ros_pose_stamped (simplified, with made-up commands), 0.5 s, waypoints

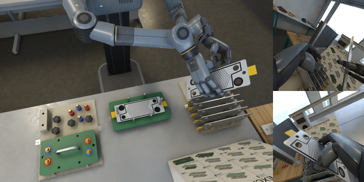R 670 281 286, 28 79 -55, 91 -40 -12, 85, tips 17 -2 124, 29 101 125, 6 98 125, -17 99 121. L 580 354 247, 86 -38 -34, -41 -91 -2, 16, tips 17 -30 124, 25 -63 125, 6 -63 124, -13 -40 66. Base. Camera 942 -108 803, -50 14 -86, 24 97 2
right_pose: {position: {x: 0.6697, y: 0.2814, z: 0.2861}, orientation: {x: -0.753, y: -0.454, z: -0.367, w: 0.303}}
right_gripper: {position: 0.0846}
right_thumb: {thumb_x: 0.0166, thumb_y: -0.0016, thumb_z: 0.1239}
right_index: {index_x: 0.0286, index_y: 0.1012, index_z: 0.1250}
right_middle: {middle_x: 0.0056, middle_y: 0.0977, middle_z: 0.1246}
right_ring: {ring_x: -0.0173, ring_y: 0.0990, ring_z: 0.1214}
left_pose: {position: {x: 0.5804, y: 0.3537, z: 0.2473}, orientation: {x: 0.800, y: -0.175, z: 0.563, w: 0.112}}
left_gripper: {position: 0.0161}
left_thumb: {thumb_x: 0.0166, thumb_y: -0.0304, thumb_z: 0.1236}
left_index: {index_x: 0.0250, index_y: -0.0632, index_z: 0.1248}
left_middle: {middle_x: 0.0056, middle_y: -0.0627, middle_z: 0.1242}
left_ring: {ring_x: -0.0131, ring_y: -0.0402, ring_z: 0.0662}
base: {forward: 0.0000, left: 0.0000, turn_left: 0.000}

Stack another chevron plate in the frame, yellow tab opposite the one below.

right_pose: {position: {x: 0.6655, y: 0.2060, z: 0.2550}, orientation: {x: -0.761, y: -0.566, z: -0.244, w: 0.201}}
right_gripper: {position: 0.0692}
right_thumb: {thumb_x: 0.0172, thumb_y: 0.0120, thumb_z: 0.1256}
right_index: {index_x: 0.0286, index_y: 0.0942, index_z: 0.1270}
right_middle: {middle_x: 0.0056, middle_y: 0.0912, middle_z: 0.1246}
right_ring: {ring_x: -0.0173, ring_y: 0.0955, ring_z: 0.1219}
left_pose: {position: {x: 0.5910, y: 0.3694, z: 0.2273}, orientation: {x: 0.824, y: -0.331, z: 0.453, w: 0.077}}
left_gripper: {position: 0.0166}
left_thumb: {thumb_x: 0.0167, thumb_y: -0.0305, thumb_z: 0.1236}
left_index: {index_x: 0.0254, index_y: -0.0641, index_z: 0.1243}
left_middle: {middle_x: 0.0056, middle_y: -0.0623, middle_z: 0.1242}
left_ring: {ring_x: -0.0134, ring_y: -0.0401, ring_z: 0.0654}
base: {forward: -0.0001, left: 0.0000, turn_left: 0.000}
